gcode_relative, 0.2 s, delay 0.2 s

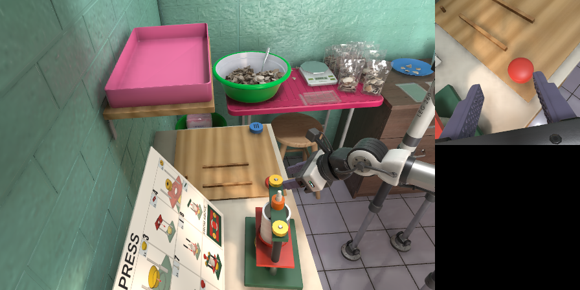R 642 -33 97, 48 -54 -70, -75 -66 0, 58. Base. Camera 919 444 678, -15 -74 -65, -97 23 -5

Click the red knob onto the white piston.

G91 G1 X-0.1 Y-1.5 Z-1.6
